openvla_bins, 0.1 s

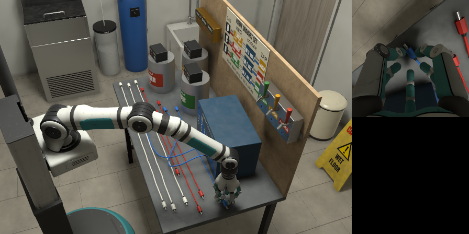R 229 368 1654, 2 78 63, -32 -59 74, 41, tips 0 -29 147, 27 -9 146, 17 23 146, -17 23 147, -28 -9 146. Base. Camera 1452, 0 -74 -68

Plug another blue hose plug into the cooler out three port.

128 134 134 128 128 128 67 128 128 128 128 128 128 128 128 128 128 128 128 128 128 128 128 128 128
